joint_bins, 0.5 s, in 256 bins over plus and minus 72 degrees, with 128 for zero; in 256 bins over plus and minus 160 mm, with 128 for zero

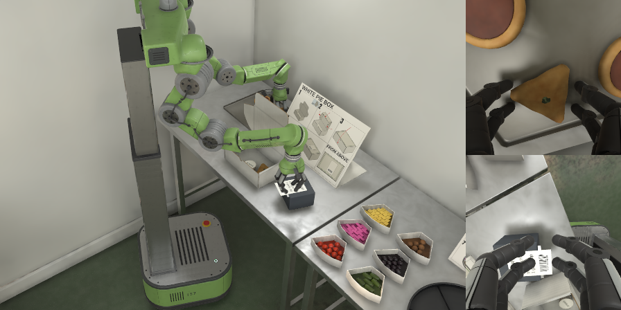R joints 27 -29 74 63 128 137 -79, 405 -365 163, 0 0 -100, -100 0 0, 24, tips 18 -20 147, 18 20 147, -18 20 147, -18 -20 147. L joints 12 21 17 47 148 103 45, 566 304 18, 0 0 -100, 0 100 0, 84, tips 19 50 147, 18 -50 146, -18 -50 147, -18 50 146. Torso joints 793. Base. Camera -122 -1708 1562, 17 74 -66, 97 -22 0

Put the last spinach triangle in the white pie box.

128 128 128 128 128 128 128 48 128 128 128 128 128 128 128 128 128 128 128 128 128 128 128 128 128 128 128 121 128 117 128 128 138 128 128 138 128 128 118 128 128 128 128 128
